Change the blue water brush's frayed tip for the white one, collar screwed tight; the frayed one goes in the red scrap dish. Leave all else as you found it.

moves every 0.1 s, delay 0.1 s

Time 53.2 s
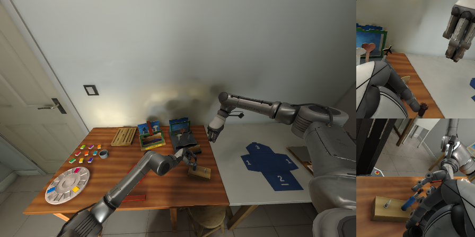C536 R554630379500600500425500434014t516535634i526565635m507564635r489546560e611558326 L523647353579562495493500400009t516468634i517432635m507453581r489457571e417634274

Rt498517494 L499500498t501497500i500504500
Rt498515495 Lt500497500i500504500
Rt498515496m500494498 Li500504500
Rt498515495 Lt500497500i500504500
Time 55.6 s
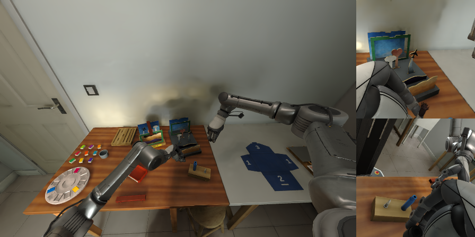C536 R554630379500600500425500434014t516535634i526565635m507564635r489546560e611558326 L503642353562579499504495400000t517460634i518440635m507451568r489453560e409630275

Rt498518494m500494498 L440507501495491523500t501485495e474479510
Rt498518494 L440508501495491524500t501485495e476479510
Rt498518494 L440510501495491524500t501485495e479480510
Rt498518494 L441512501495491524500t501485495e478476512
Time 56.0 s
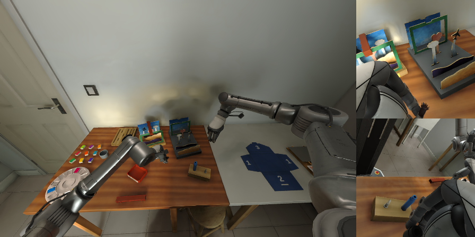C536 R554631379500600500425500434014t516535634i526565635m507564635r489546560e611558326 L474647354530595500522493403000t517460634i518440635m507451568r489453560e395621279

Rt498518494 L443516500494492524500t501485494e473462520
Rt498518494 L444519501495492524500t501485494e472449527
Rt497518494 L445522502495491523500t501485495e477445529
Rt497518494 L451521501495491521500t501485495e488452527
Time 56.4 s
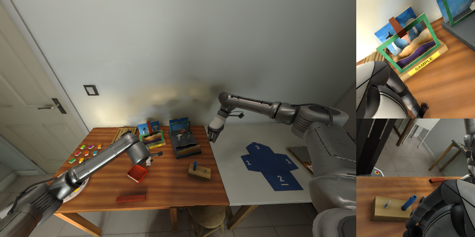C536 R554631379500600500425500434014t516535634i526565635m507564635r489546560e611558326 L450656355498600495535496407000t517460633i518440635m507451568r489453560e385603288

Rt497518494 L459519501496493517500t501485495e496462523
Rt497518494 L469515500497495513500t501485495e501473518
Rt497518494 L480511500498497509500t501485495e504481514
Rt497518494 L489505500499498506500t501485495e504488510
